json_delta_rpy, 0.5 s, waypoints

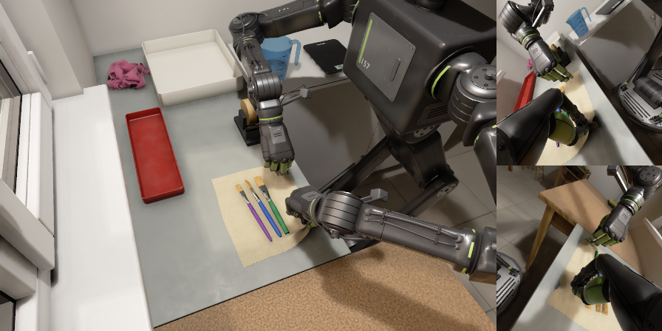R 352 36 37, 0 -2 -100, 5 100 -2, 0, tips 15 42 124, 23 49 125, 7 48 124, -10 43 56, -22 42 51. L 354 200 36, -1 -1 -100, -3 100 -1, 0, tips 15 -32 124, 22 -43 123, 7 -44 124, -10 -42 56, -22 -42 51. Base. Camera 638 548 743, -23 -60 -77, -94 35 1

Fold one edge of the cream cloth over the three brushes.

{"right": {"position": {"x": -2.6, "y": -2.4, "z": -0.8}, "rotation": {"roll": 0.4, "pitch": -0.1, "yaw": 0.0}, "grip": 0.28, "thumb": {"thumb_x": 0.4, "thumb_y": -19.7, "thumb_z": 0.9}, "index": {"index_x": 2.1, "index_y": 20.6, "index_z": 2.0}, "middle": {"middle_x": -0.8, "middle_y": 22.3, "middle_z": 2.3}, "ring": {"ring_x": -0.2, "ring_y": -1.5, "ring_z": 5.1}, "little": {"little_x": 0.6, "little_y": -2.5, "little_z": 5.9}}, "left": {"position": {"x": -0.5, "y": -0.1, "z": -0.3}, "thumb": {"thumb_x": 1.4, "thumb_y": -17.2, "thumb_z": -5.7}, "index": {"index_x": -1.2, "index_y": 4.8, "index_z": -2.0}, "middle": {"middle_x": -1.6, "middle_y": 5.5, "middle_z": -3.2}, "ring": {"ring_x": 0.2, "ring_y": 0.3, "ring_z": 0.1}, "little": {"little_x": 0.6, "little_y": 0.4, "little_z": 0.2}}, "base": {"forward": -0.2, "left": 0.1, "turn_left": 0.0}}
